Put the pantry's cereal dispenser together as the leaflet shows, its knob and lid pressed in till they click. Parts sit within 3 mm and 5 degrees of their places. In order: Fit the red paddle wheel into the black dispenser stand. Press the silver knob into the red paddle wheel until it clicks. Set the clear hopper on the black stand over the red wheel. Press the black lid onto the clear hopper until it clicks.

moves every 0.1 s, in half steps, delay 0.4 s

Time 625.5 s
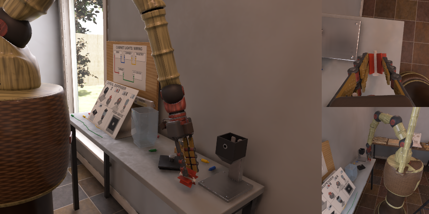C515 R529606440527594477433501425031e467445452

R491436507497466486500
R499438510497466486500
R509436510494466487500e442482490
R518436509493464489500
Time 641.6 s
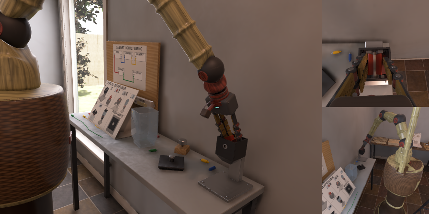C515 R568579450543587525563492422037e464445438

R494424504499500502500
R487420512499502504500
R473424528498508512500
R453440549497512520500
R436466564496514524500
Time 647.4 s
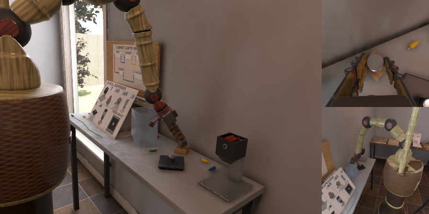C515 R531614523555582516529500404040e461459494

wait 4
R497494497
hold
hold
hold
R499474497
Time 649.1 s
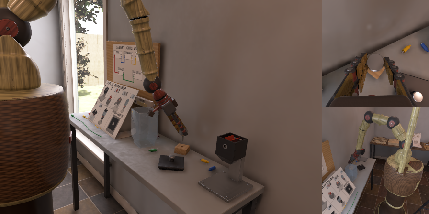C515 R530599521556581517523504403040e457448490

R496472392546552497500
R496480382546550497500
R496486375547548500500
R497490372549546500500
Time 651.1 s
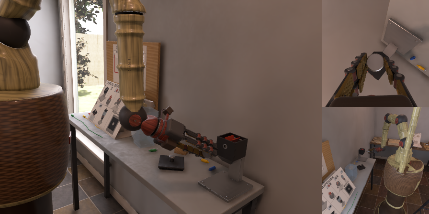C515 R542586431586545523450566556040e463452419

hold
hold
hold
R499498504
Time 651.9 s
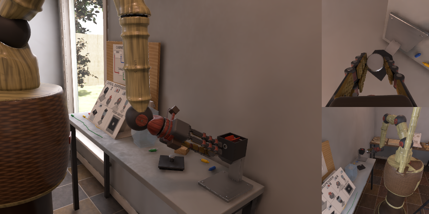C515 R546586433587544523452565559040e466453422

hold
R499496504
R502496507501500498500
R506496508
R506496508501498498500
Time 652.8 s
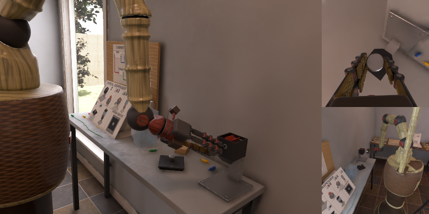C515 R547586435587543523452565559040e466454424

R507494509
R507496509
R506496508
R506496508
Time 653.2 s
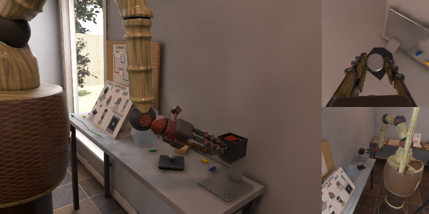C515 R548586436587543524452565559040e467454425

R506496508
R506496508
R506496508
R507496509
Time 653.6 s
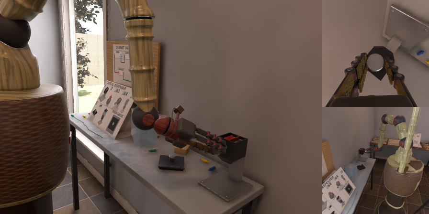C515 R551586438587543524452565559040e467455426

R507496509
R506496508
R506496508
R507496509
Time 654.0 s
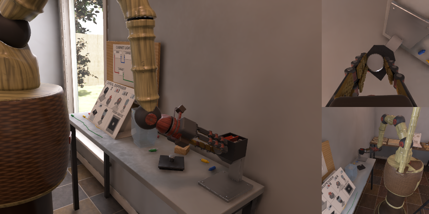C515 R552586440587543524452565559040e468455427

R509496512
R514496515
R517496517
R499498504500500500500
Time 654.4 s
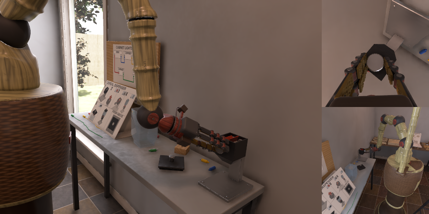C515 R554586440587543523452565559040e468455429

R499496504501498498500
hold
hold
hold
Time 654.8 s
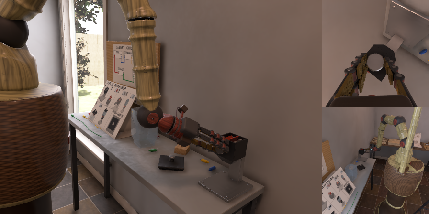C515 R554586440587544522452565560040e469455430

hold
R497496501500500500500
hold
hold
hold
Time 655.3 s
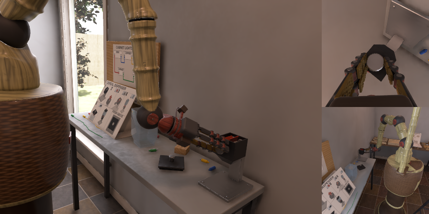C515 R554586440587543523453565560040e469455429

hold
R497496501500500500516
hold
hold
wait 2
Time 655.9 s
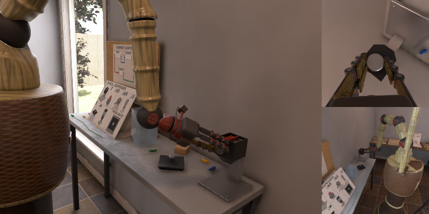C515 R554586440587543523453565560040e469455429

hold
hold
hold
R476490491498496499500
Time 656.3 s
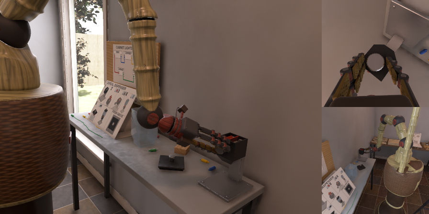C515 R554586440587543523453565560056e469455429

R454482481498496499540
R437472473494496498540
R433462478489494496540
R439448497474484495540
R449434524458474493540
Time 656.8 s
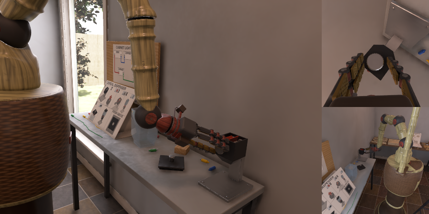C515 R551586439587543523452565559056e468454428

R460420552446466491540
R464416576442460490540
R466418596442458490540
R463426608443460488540
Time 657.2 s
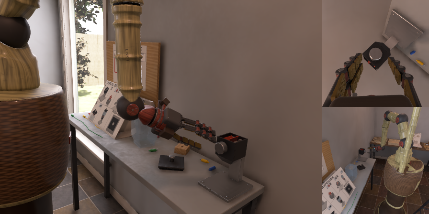C515 R538577436586544524450574545067e461446424

R458440617445460487535
R453454619447460487500
R445468618449460488500
R437482617453460489500
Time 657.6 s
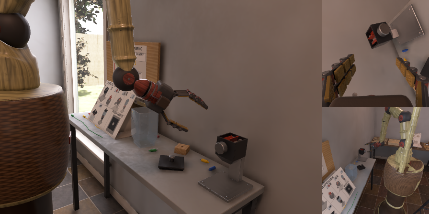C515 R530561453582549528450586496102e449428434

R424498611455460488500
R418510604456462486500
R410524595458462487500
R407536588460462488500
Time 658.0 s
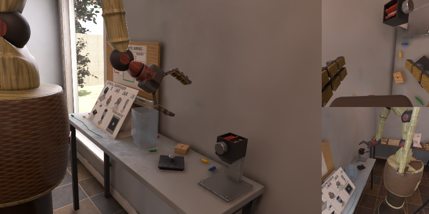C515 R520552479579554530465579450132e436416451

R403546576462462488500
R402554567464464489500
R401560558464464487500
R398566553464462487500e490554592
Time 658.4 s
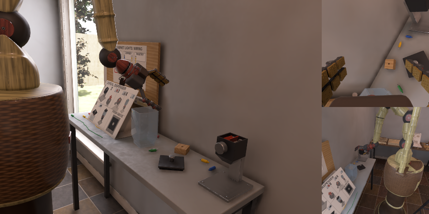C515 R502556501575557533490559420132e428415466

R399574544464460487500e490564598
R403578540464460487500
R415580531466464488500
R430574524472468490500
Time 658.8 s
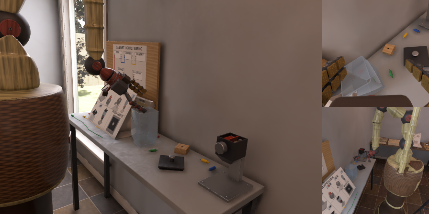C515 R481569516572560535517534407132e424422483

R453562517483478494500
R475546510492488497500
R490524505
hold
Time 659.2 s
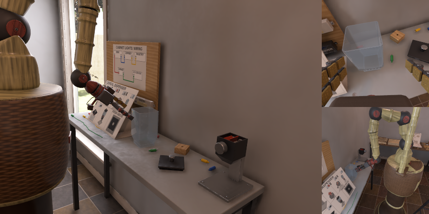C515 R462586525568563537544506410132e419437504

hold
R499496497500500500500
hold
hold
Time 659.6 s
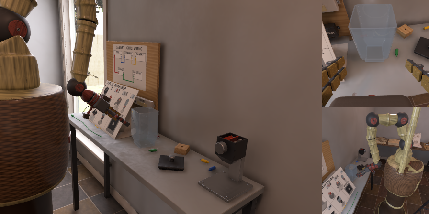C515 R457595528566564539551499414132e417448512

hold
hold
R499496496
R500496494
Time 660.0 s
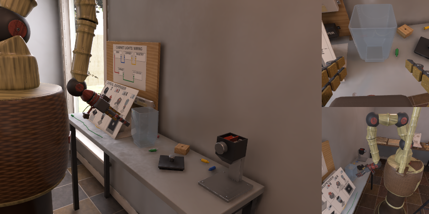C515 R457595528566564539551499414132e417448512

R500496494
hold
hold
R515508512
R531520526
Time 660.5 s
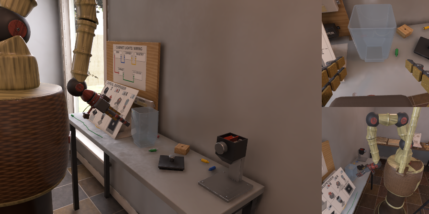C515 R457595527566564539551499414132e417448512

R543530535
R545534533
R547536530
R544538526
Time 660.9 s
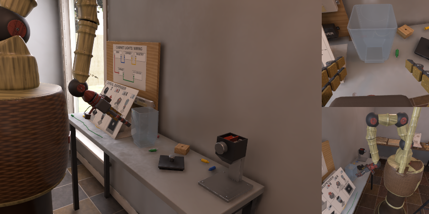C515 R459596529566564539551499414132e418449512

R537534522
R530528517
R521520512
R514514507
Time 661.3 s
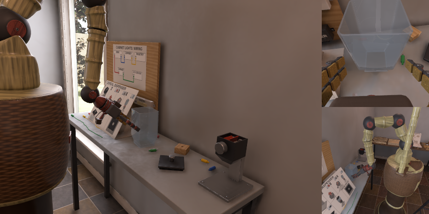C515 R470605536566564538551499414132e425456514

R508504503
hold
hold
R499496497500502500474
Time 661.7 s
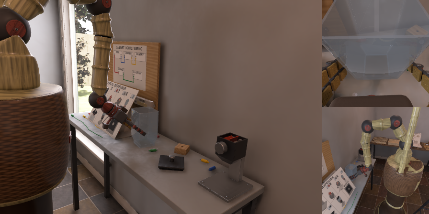C515 R476611540566564538551499414132e430463515

hold
hold
hold
hold
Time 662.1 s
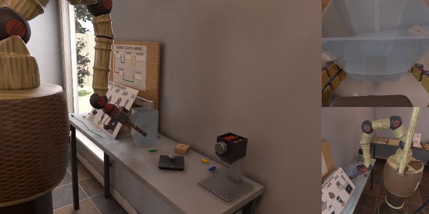C515 R477612541566564538551499414132e431463515

hold
hold
hold
hold
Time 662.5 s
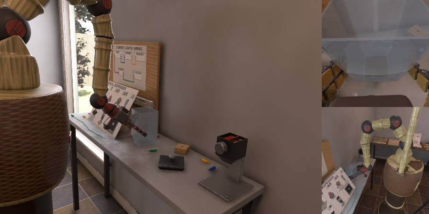C515 R477612541567564538550499413119e430463515

hold
R499472497
R501442496
R510414489500498500500
R522398474
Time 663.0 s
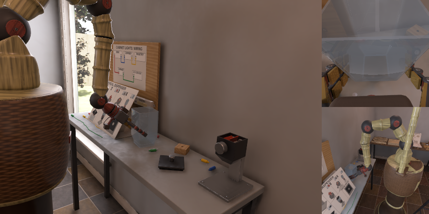C515 R477612541567564538550499413110e430463515

R540394455502496501500
R558398440503496499500
R571410428501496498500
R575420421
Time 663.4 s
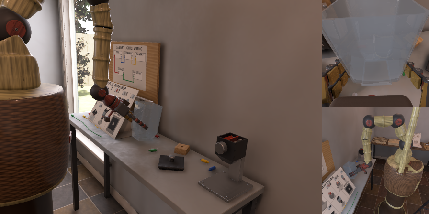C515 R478599539566565538551499414110e429453511

R578426420501498498500
R578430418501498498500
R580436414500498500500
R582440413500498500500
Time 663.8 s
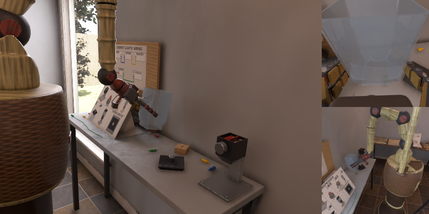C515 R491580526564565541554499416110e433434491

R585442412
R585444412501498498500
R585446412
R584450409499498497500
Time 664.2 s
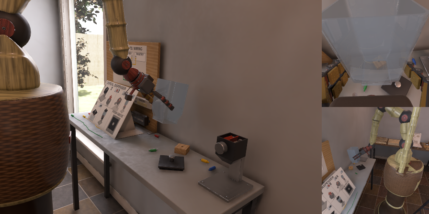C515 R508566508563565543556499417110e437422470

R586452410499498497500
R586454408501498498500
R587460406501498498500
R586466408
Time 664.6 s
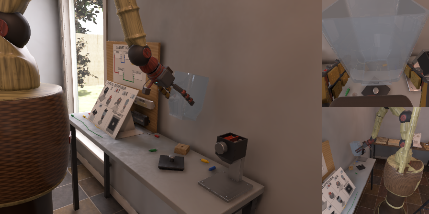C515 R526555489562565544558499419110e439416454

R588476408499498497500
R586490410499496497500
R570516423499496497500
R552540444501496498500
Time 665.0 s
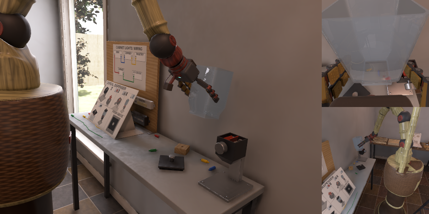C515 R545547469561565545560499420110e444414442

R528548470
R508542490
R495522502
hold
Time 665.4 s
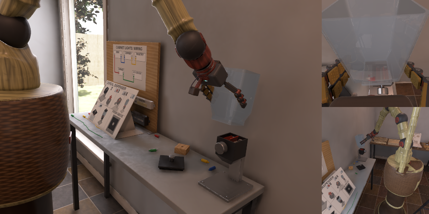C515 R562549451559565547563499422110e454421431

hold
hold
hold
hold
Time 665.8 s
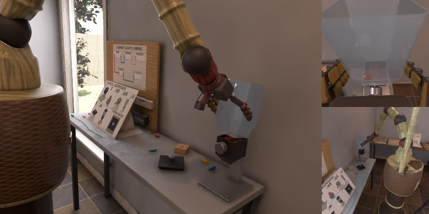C515 R565557448559565548563499423110e460429427

R497496503
R495496507
hold
R497494503
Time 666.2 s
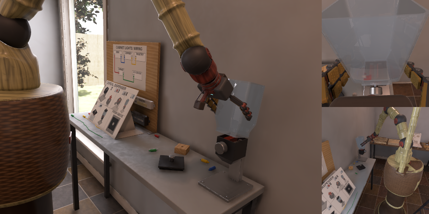C515 R565557448559565547563499423110e460429427

hold
hold
R494494498501500496500
R491494497505500493500
